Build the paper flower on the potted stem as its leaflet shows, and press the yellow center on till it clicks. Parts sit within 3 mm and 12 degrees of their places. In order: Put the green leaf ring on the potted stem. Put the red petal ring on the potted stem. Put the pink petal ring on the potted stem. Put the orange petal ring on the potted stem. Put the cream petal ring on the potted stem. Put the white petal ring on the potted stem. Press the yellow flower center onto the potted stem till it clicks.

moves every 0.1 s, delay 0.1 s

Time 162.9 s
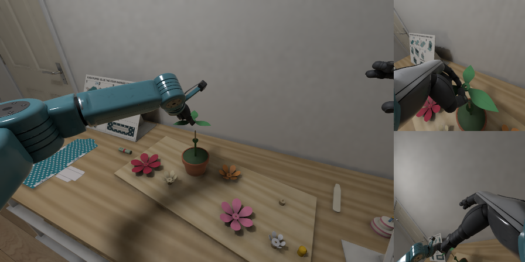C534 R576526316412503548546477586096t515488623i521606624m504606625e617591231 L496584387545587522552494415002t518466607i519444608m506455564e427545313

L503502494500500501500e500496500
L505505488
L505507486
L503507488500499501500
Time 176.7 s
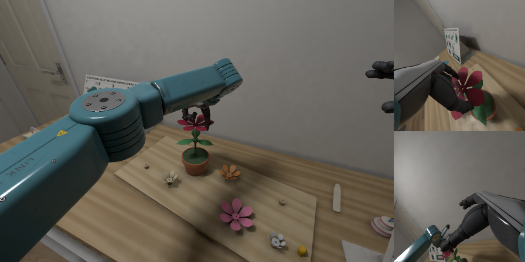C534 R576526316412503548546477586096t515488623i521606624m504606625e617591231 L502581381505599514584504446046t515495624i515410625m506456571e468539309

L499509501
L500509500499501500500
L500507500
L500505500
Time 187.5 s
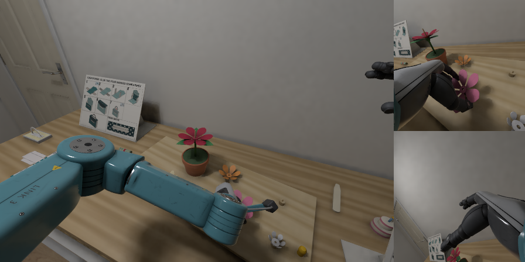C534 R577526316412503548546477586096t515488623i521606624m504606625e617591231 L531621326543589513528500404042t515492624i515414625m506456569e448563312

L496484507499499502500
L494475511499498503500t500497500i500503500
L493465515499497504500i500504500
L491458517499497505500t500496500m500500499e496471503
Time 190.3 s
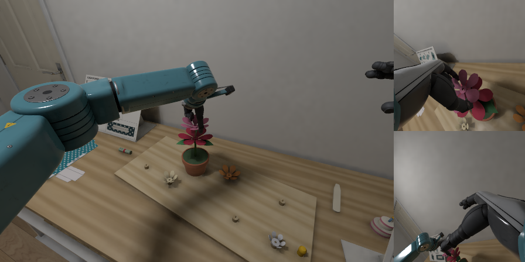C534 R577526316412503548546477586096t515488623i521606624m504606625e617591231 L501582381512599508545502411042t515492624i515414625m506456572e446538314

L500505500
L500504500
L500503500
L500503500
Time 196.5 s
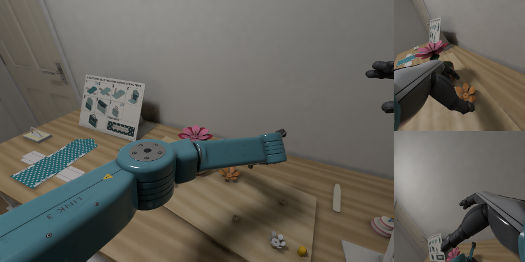C534 R576526316412503548546477586096t515488623i521606624m504606625e617591231 L539613366527589536579501439049t515497625i515409625m506456574e481561302

L499519500501499499500
L499509501
hold
hold
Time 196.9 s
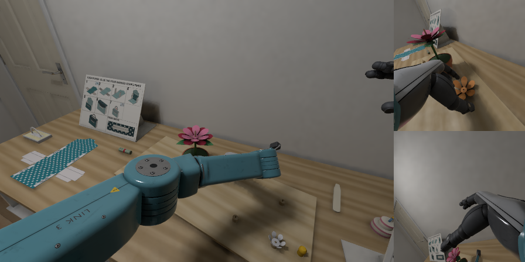C534 R577526316412503548546477586096t515488623i521606624m504606625e617591231 L539622366528588538580500440049t515497625i515409625m506456574e482566300

hold
L497503503500499500500
L493507508
L490512511500499500500
L489515512
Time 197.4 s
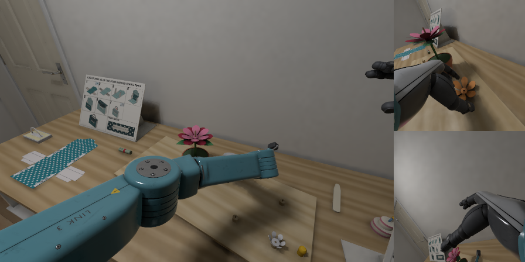C534 R577526316412503548546477586096t515488623i521606624m504606625e617591231 L537624368528588538581500441049t515497625i515409625m506456574e482567299

L492517508
L497516503
L499513500
L500508500
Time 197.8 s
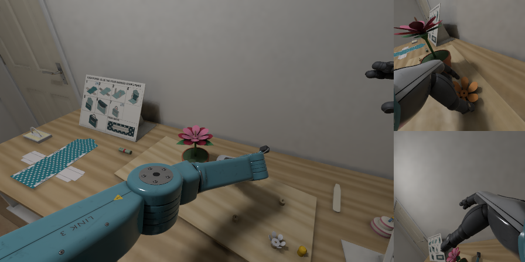C534 R576526316412503548546477586096t515488623i521606624m504606625e617591231 L534631371527588538581500441049t515497625i515409625m506456574e484570297

hold
L500501500
hold
hold
Lt500496500i500506500
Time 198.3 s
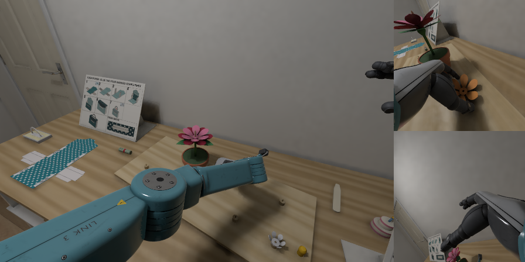C534 R577526316412503548546477586096t515488623i521606624m504606625e617591231 L534632371527588538581500441049t515497625i515409625m506456574e484571296

Lt500490500
Lt500490500i500506500
Lt500497500i500506500
Lt500497499
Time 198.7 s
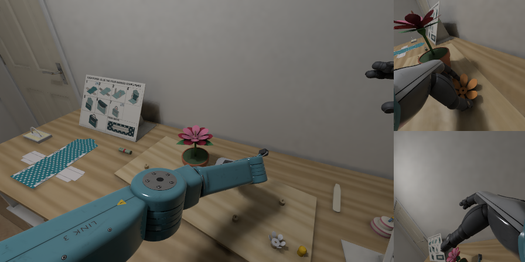C534 R577526316412503548546477586096t515488623i521606624m504606625e617591231 L534632371527588538581500441038t515489625i515416625m506456574e484571296

Lt500500499i500502500
Lt500497500i500502500m500500497
Lt500496500i500504500
L500499500t500495500m500500497
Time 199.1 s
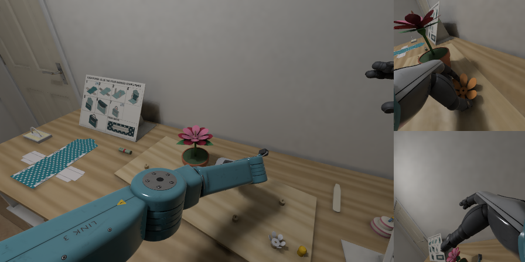C534 R576526316412503548546477586096t515488623i521606624m504606625e617591231 L534632371527588538581500441036t515488624i515418625m506456572e484571297

L500497500m500500497
L501495500t500496500i500504500m500500497
L501494500t500496500
L503492499t500496500i500504500
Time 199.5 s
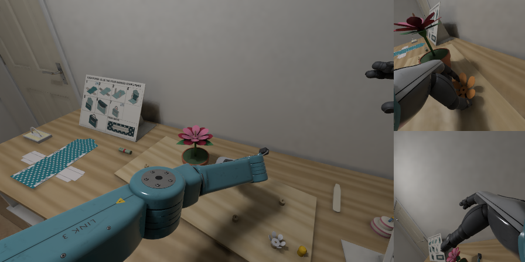C534 R577526316412503548546477586096t515488623i521606624m504606625e617591231 L534630371527588538581500441033t515487624i515420625m506456569e484570297

L506490498
L508488498t500498500
L510485497i500502500m500500501
L508488497i500501500
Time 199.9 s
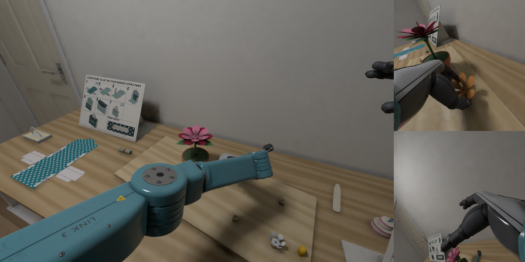C534 R576526316412503548546477586096t515488623i521606624m504606625e617591231 L537626370527588538581500441033t515486624i515421625m506456569e485568297

L504494499i500502500m500500502
Lt500499500m500500502
hold
hold
L500494500500502501500i500502500m500500501
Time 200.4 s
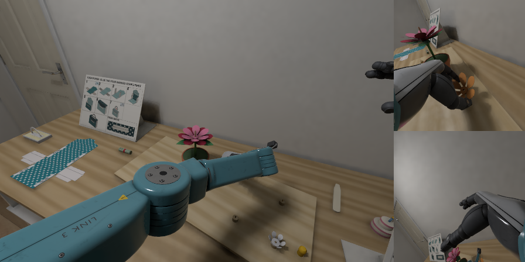C534 R577526316412503548546477586096t515488623i521606624m504606625e617591231 L538624370527588538581500441033t515487624i515420625m506456571e487567296

L501486500499504502500
L502476500499508503500m500500501
L503467500498511504500e482479517
L504457500498514505500m500500501e482473517
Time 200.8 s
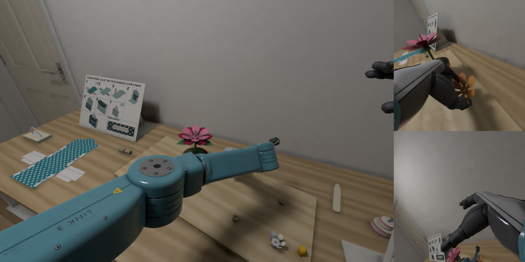C534 R577526316412503548546477586096t515488623i521606624m504606625e617591231 L539618369527589536577502436034t515487624i515420625m506456572e483564300

L505451500497516505500e484471514
L505449499497517506500e486471510
L504450500497517506500e487471507
L499456502497517506500
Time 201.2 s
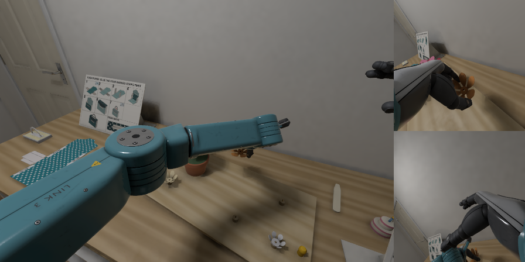C534 R577526316412503548546477586096t515488623i521606624m504606625e617591231 L541599369527593526561505421034t515487624i515420625m506456573e476552306

L491463504497517506500
L480473507498516506500
L471482510498516505500
L463491512497516505500
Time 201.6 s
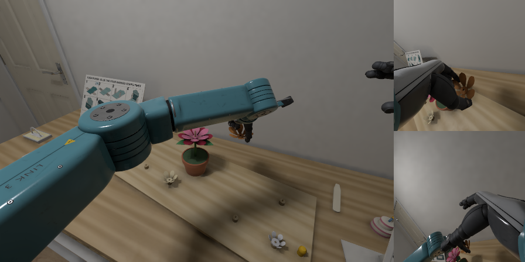C534 R577526316412503548546477586096t515488623i521606624m504606625e617591231 L535582371523596516536507407034t515487624i515420625m506456573e464543311

L458496514497515505500e454495509
L456498514498515506500
L456498514498515506500
L459498513497514505500
